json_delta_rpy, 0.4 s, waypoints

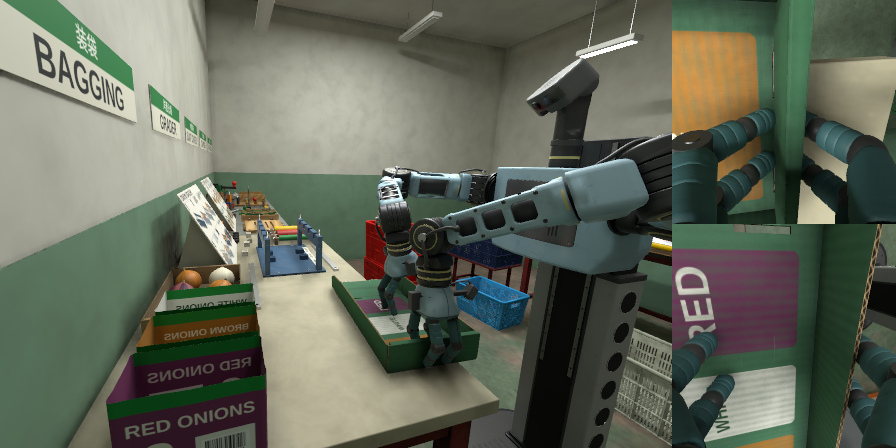R 420 -63 829, -24 1 -97, -97 4 24, 88, tips 19 -55 130, 19 49 131, -19 49 131, -19 -48 131. L 486 136 819, 1 15 -99, 4 99 15, 7, tips 18 10 130, 19 -13 129, -19 -14 129, -19 10 129. Base. Camera 818 548 1158, -31 -93 -19, -95 31 3

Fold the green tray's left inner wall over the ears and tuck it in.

{"right": {"position": {"x": -2.2, "y": -0.6, "z": 3.5}, "rotation": {"roll": 0.3, "pitch": 2.1, "yaw": 0.1}, "grip": 0.73, "thumb": {"thumb_x": -0.3, "thumb_y": 5.8, "thumb_z": 1.8}, "index": {"index_x": 0.0, "index_y": -1.6, "index_z": 0.1}, "middle": {"middle_x": 0.0, "middle_y": -0.6, "middle_z": 0.2}, "ring": {"ring_x": 0.0, "ring_y": -1.7, "ring_z": 0.5}}, "left": {"position": {"x": 0.1, "y": -1.3, "z": 22.5}, "rotation": {"roll": -7.3, "pitch": 0.5, "yaw": 0.0}, "grip": 0.34, "thumb": {"thumb_x": 0.0, "thumb_y": 21.7, "thumb_z": 1.3}, "index": {"index_x": 0.0, "index_y": -19.2, "index_z": 1.2}, "middle": {"middle_x": 0.0, "middle_y": -19.1, "middle_z": 1.1}, "ring": {"ring_x": 0.0, "ring_y": 21.8, "ring_z": 1.3}}, "base": {"forward": -0.4, "left": 0.0, "turn_left": 0.0}}
